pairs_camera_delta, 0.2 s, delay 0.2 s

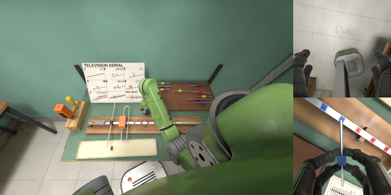R 11 89 761, 1 56 83, -83 46 -30, 1, tips 19 -9 145, 18 9 145, -18 8 145, -18 -9 145. L -485 612 335, 0 57 82, -15 -81 57, 126, tips 18 74 147, 18 -74 147, -18 -74 147, -18 74 147. Base. Head -25 55. Camera 760, 0 -57 -82

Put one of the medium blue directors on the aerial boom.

R: position x=+38 y=+51 z=-35 rotation rx=-0.4 ry=+15.7 rz=+23.6 grip=-1 thumb thumb_x=+0 thumb_y=+8 thumb_z=-4 index index_x=+0 index_y=-12 index_z=-5 middle middle_x=+0 middle_y=-12 middle_z=-5 ring ring_x=+0 ring_y=+12 ring_z=-6 | L: position x=+1 y=+1 z=-1
